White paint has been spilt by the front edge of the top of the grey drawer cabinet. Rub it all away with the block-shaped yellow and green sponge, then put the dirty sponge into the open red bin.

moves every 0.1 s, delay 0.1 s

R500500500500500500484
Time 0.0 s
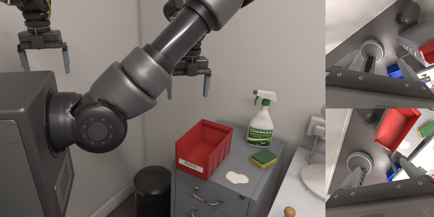C527 R519584439500600500599500514110e533494380 L406564443500600500599500514110e360482390

R505501501501502500500
R513503503502505499500
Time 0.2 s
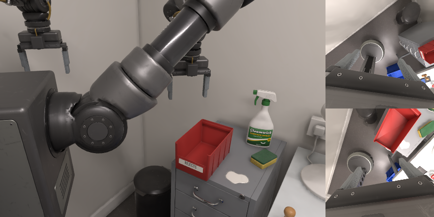C527 R519584439500600500599500514094e533494380 L406564443500600500599500514110e360482390

R525506506503510499500
R536508508504515498500
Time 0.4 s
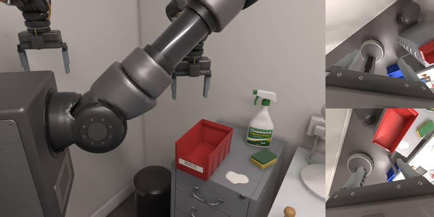C527 R523585440501600502600499508094e535496379 L406564443500600500599500514110e360482390

R543510510505518497500
R546511511505519497500
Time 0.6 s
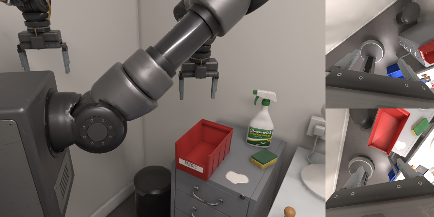C527 R531587442503600505600498496094e538499379 L406564443500600500599500514110e360482390

R547511511506519497500
R548511511506520497500
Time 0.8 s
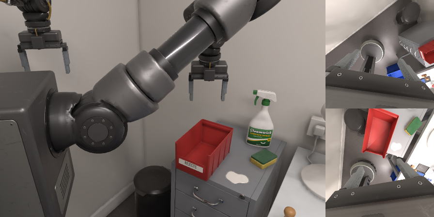C527 R540589444505600508599497483094e540502378 L406564443500600500599500514110e360482390

R547511511506519497500
R548511511506519497500
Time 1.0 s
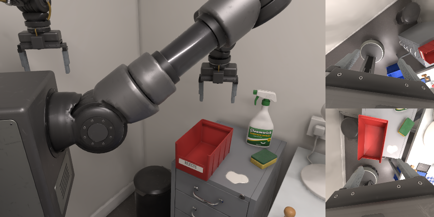C527 R550591446508599511596496471094e543505378 L406564443500600500599500514110e360482390

R548511511506519497500
R548510511506520496500
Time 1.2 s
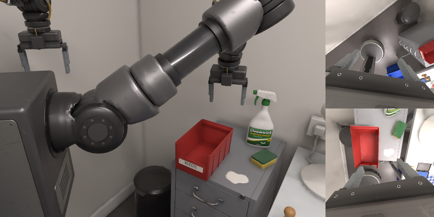C527 R559593448511598514591496459094e545508379 L406564443500600500599500514110e360482390

R548510511506520496500
R548510511506520497500e505514510
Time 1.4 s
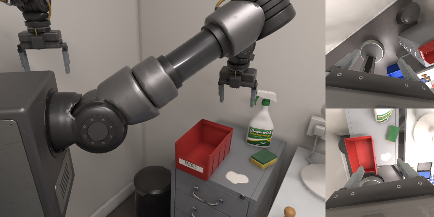C527 R568595450515598515585495447094e546511380 L406564443500600500599500514110e360482390

R548511511506519497500e504514513
R548511511506519497500
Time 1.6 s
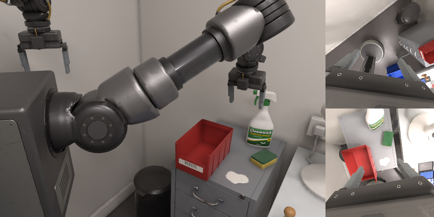C527 R578597452519597517577496436094e547514383 L406564443500600500599500514110e360482390

R546510511506519496500
R546509511506519497500
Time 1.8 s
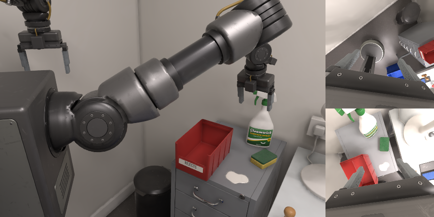C527 R587599454523596518568497427094e547517386 L406564443500600500599500514110e360482390

R538508509505516497500
R530506507504512498500
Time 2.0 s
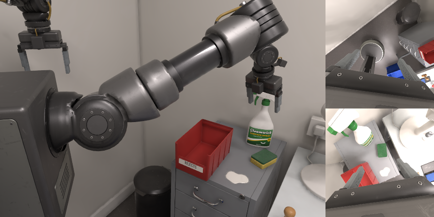C527 R595601456526595518559499419094e548521390 L406564443500600500599500514110e360482390

R517503505503507498500
R508501502
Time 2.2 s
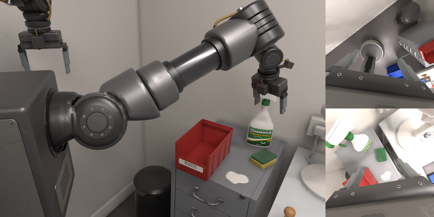C527 R599602457528594518554500416094e547523392 L406564443500600500599500514110e360482390

hold
hold
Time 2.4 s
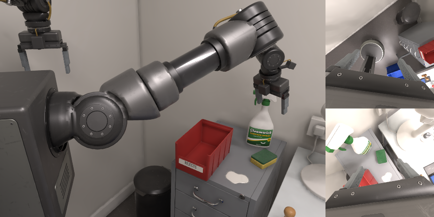C527 R600602457529594518554500416094e548523392 L406564443500600500599500514110e360482390

hold
hold
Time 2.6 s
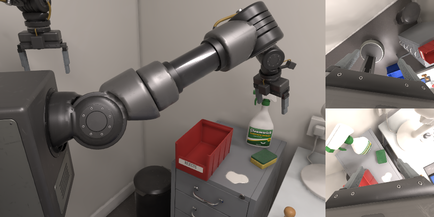C527 R600602457529594519554500416094e548523392 L406564443500600500599500514110e360482390

hold
R499501500 L499501500
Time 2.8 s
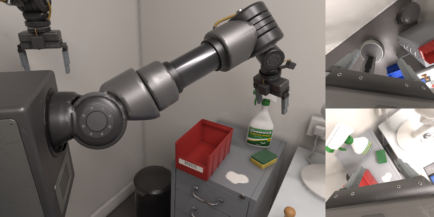C527 R600602457529594519554500416094e548523392 L406564443500600500599500514110e360482390

R499505500e499505501 L499506499e500506499
R500512500e499512501 L499512499e500513499
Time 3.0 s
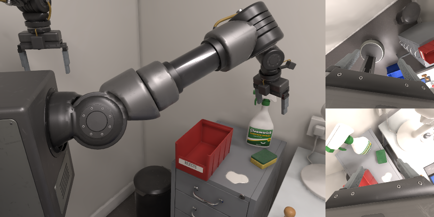C527 R599603457529594519554500416094e548523392 L406565443500600500599500514110e360483390

R500519499e499519501 L500519500e500520499
R500524500e500523500 L500523501e500523501
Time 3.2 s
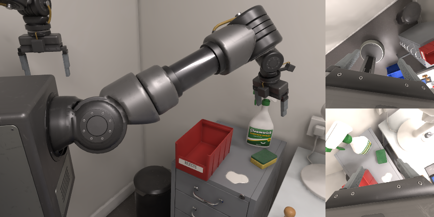C527 R599606457529594519554500416094e547527392 L406568443500600500599500514110e359486390

R500529500e501527500 L500529500e500525503
R500527500e501526501 L500527500e499525502
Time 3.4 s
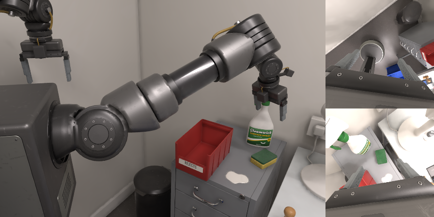C527 R599612457529594519554500416094e548532392 L406574443500600500599500514110e359491391

R500526499e501525500 L500526500e500525501
R499523500e500524500 L500524500e500524500
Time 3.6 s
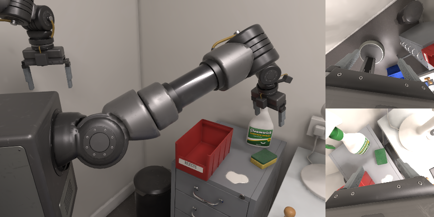C527 R600617457529594518554500416094e548537392 L406579443500600500599500514110e359496391

R499523500e500524500 L499524499e500523500
R499522500e500523501 L499522499e500523500
